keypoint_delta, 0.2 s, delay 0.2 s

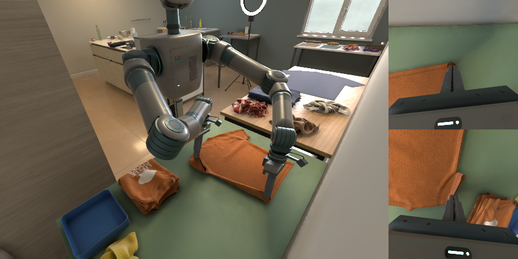R -12 615 661, -15 97 -21, -52 -25 -81, 3. L 280 656 456, -11 96 -24, -65 -25 -72, 3. Base. Camera 699, -2 57 82, 100 4 0

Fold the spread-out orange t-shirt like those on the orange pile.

R549507543462487472463483485 L527504527477487479471490471 B500500500
